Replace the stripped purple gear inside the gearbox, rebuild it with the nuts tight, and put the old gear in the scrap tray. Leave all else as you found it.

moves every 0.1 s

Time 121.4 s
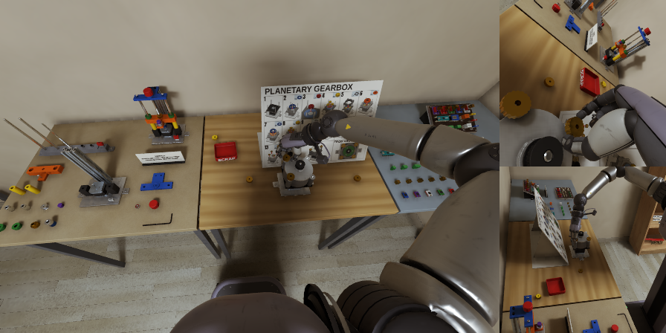C555 R533633350501600500406501534015t513520604i513559605m505536562r492534555e592558288

Rt500499500
hold
hold
Rt500505500i500496500
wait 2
Rt500499500i500496500
Rt501508498i501493498r500500499
Rt503526490i504475490m500500498r500500498
Rt506541478i508462478m500500497r500500497
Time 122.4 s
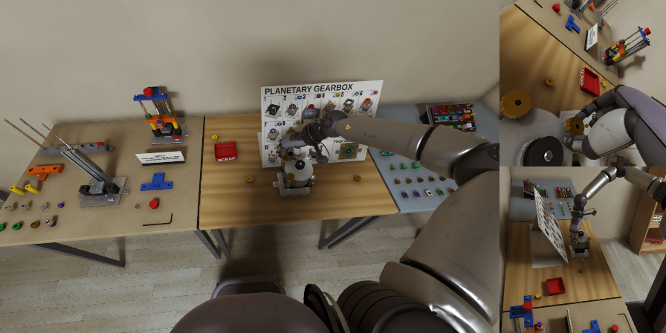C555 R533633350501600500406501534010t513524604i513555605m505536562r492534555e592558288

Rt506543474i508461474
R499499499500487500500t506542475m500500497r500500498
R499499500500463499500t506540477i508463477m500500497r500500498
R499499500499441499500t505536480i507465480r500500498
R499499500499428500500t504532484i506468484m500500497r500500498
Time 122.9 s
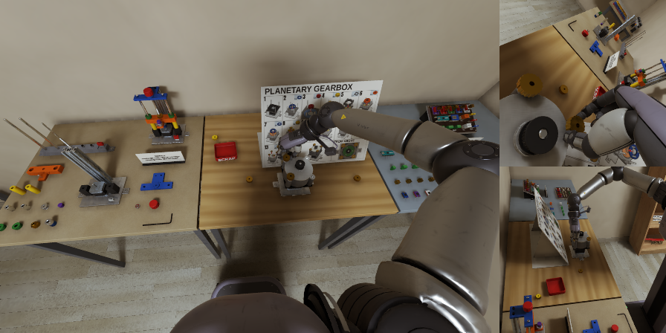C555 R534633350502600500400502491008t514525604i513556604m505537557r492534551e588562292

R499499499499423501500t503528487i506471487r500500498
R499499499499422501500t502525490i505474490m500500497r500500498
R499499498499422501500t501522491i504477491r500500498
R499499498499422500500t500520493i504478492m500500498r500501498
R499499498499422500500t500518494i504480493m500501498
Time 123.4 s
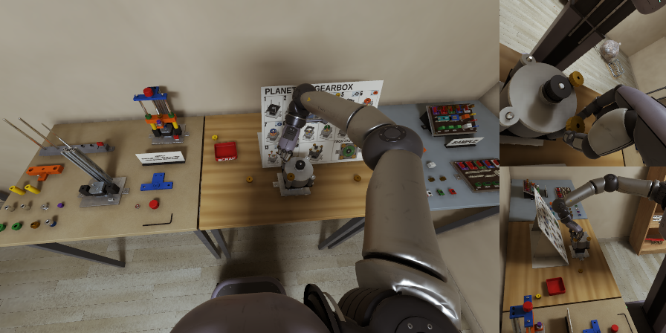C555 R534633350500600501464501407009t513524604i512556605m505537554r492534548e566568306

R499499498499422499500
R499499499499422499500r500501499
R500499499499422499500t502521492i502480492
R500499499499422499500t503525490i502477490r500501499
R500499499500422499500t504527489i503474489
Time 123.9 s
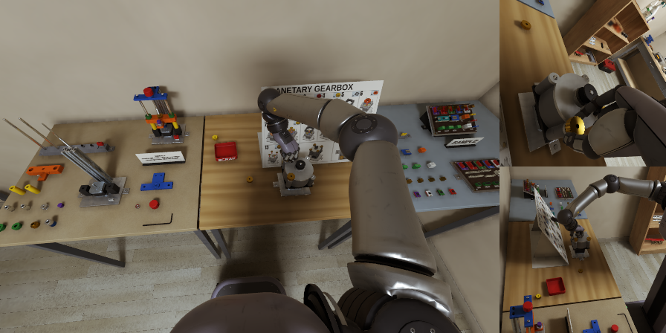C555 R534633350500600500560500420010t512524604i514555605m505538553r492536547e554564309

R500499499500422499500t504529488i504473488
R500499499500422500500t505530487i503472487
R500499499499422500500t504529487i505473487
R500499499499422499500t503527489i505475490
R499499499499423499500t502525490i504478491
